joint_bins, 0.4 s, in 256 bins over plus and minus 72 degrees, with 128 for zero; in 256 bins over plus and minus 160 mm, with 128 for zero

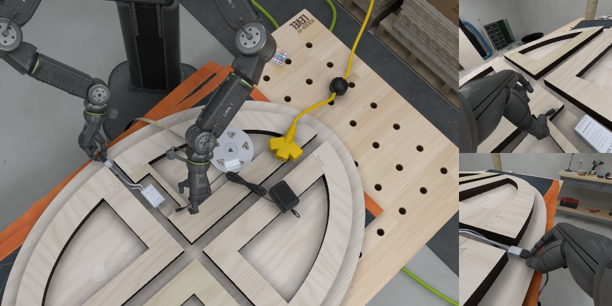R joints 91 23 -126 106 -152 70 -12, 558 -64 30, 39 41 -83, 70 -71 -2, 3, tips 13 29 104, 13 51 105, 6 38 53, -9 36 47, -19 35 43. L joints 98 35 -121 73 61 -33 100, 710 204 109, 22 -38 -90, -89 -45 -3, 30, tips 13 -9 93, 13 -67 92, 6 -36 63, -8 -34 55, -18 -33 50. Torso joints 812. Camera 1195 257 1643, -39 4 -92, -5 100 6

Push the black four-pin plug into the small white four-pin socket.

128 128 128 128 128 128 128 74 128 120 128 127 137 128 128 127 131 128 126 131 128 127 130 125 126 129 126 126 129 130 54 128 124 128 128 132 128 128 128 128 128 128 128 128 128 128 128
